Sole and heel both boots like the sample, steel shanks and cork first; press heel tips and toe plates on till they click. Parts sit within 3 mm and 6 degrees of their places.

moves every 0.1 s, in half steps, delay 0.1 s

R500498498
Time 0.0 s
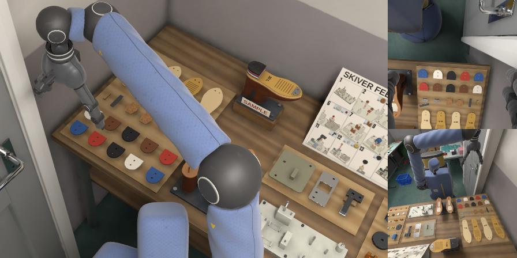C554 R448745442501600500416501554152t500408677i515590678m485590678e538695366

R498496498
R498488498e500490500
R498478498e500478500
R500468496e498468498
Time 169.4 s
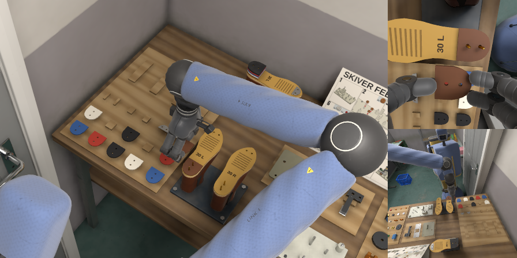C554 R525801450500600501446501416041t500467659i515531660m485531660e597681370

R571496428499502498500e559522416
R567500430e555526419
R564504437e550528424
R555506445e541528434
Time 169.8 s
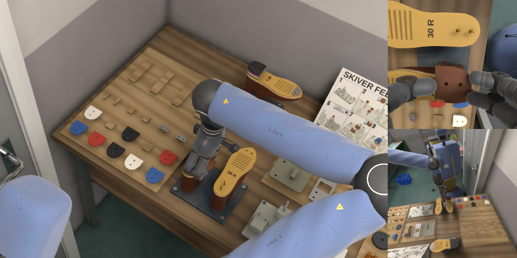C554 R539801437500600501446501416041t500467659i515531660m485531660e607684355

R544506456e534526448
R529506468e523520462
R518502479e516514476
R509498488e510510486
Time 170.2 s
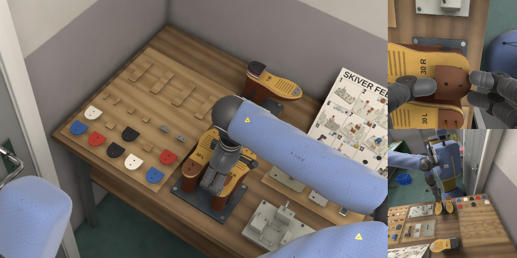C554 R550803427500600501446501416041t500467659i515531660m485531660e614690343

Re506504494
hold
R497498499
hold
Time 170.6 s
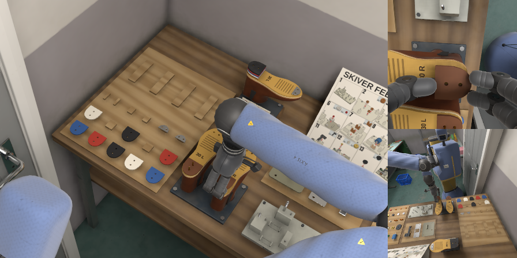C554 R551803426500600501446501416041t500467659i515531660m485531660e615690341

R497500499
R497504499500502500500
R496506498
R496506498
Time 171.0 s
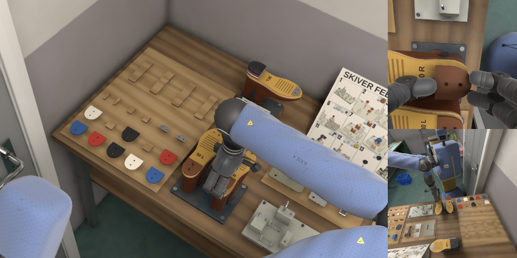C554 R551804426500600500445501416041t500467659i515531660m485531660e615690342

R497506499
R499506498
R499506498
R497508499
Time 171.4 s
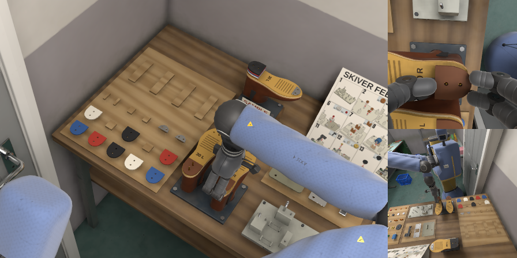C554 R551806426500600500445500417041t500467659i515531660m485531660e616691342

R497508499
R499508498
R499506498
R496506498
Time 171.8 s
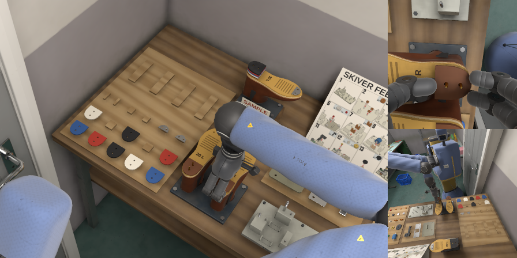C554 R551808426500600500445501416041t500467659i515531660m485531660e616692343

R496508498
R497508499
R498504501
hold
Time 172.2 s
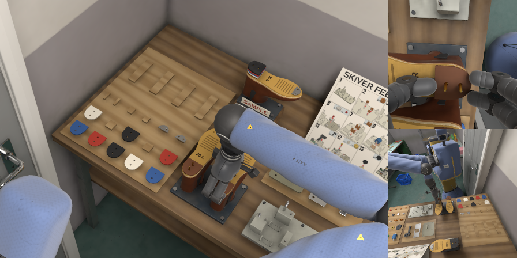C554 R551810426500600500445500416041t500467659i515531660m485531660e617694344

hold
Rt500507498i500494498m500494499
Rt500502499i500498499m500498499
Rt500499500i500501500m500501500
Rt500498500i500502500m500502500
Rt500496500i500503501m500503501
Ri500502500m500502500
hold
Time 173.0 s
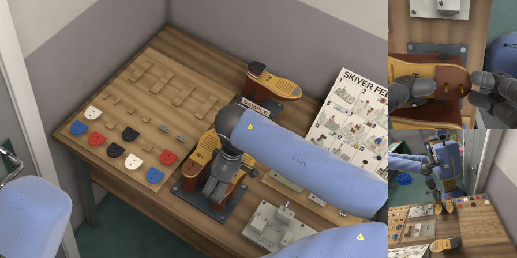C554 R551810426500600500445500417045t500466659i515533660m485533660e617694344

Rm500501500
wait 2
R496496498
R494490499
R492484503e496492498
R480478510e488484507
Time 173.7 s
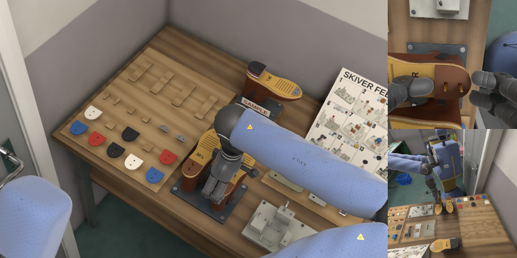C554 R551809426500600500445501416048t500464659i515534660m485534660e616692344

R466474517e482480521
R449472524e474476535
R437474532e467472546
R424482538e461474562
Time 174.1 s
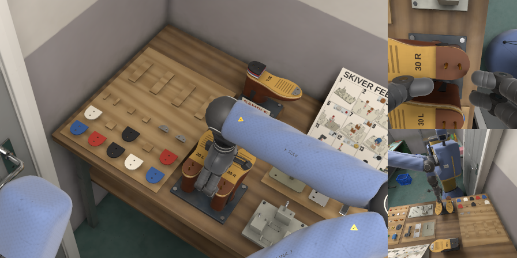C554 R543804431501600500445501416048t500464659i515534660m485534660e609686352

R414492544e455478575
R411506546501498502500e454486581
R414518544e454496581
R416528543e454504585
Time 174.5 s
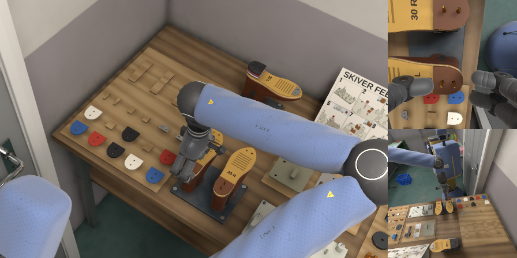C554 R527804439501600500445501416048t500464659i515534660m485534660e600681366

R419536544e455514587
R422546541e453520588
R424554540e452526586
R424556538501498502500e453530583
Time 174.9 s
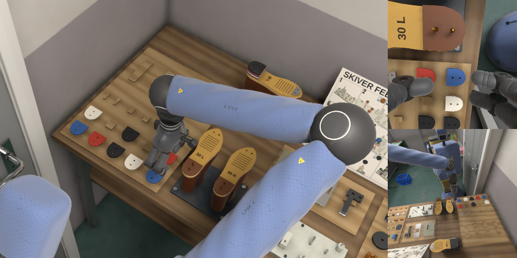C554 R509812448501600500446500416048t500464659i515534660m485534660e587682386

R426556537e452534582
R431554536e453536576
R436550533e455536568
R446542527
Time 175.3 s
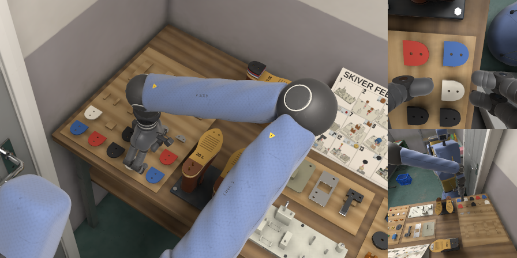C554 R493824457501600500446500416048t500464659i515534660m485534660e574688404

R459532521
R472520512
R484510508
R492504503
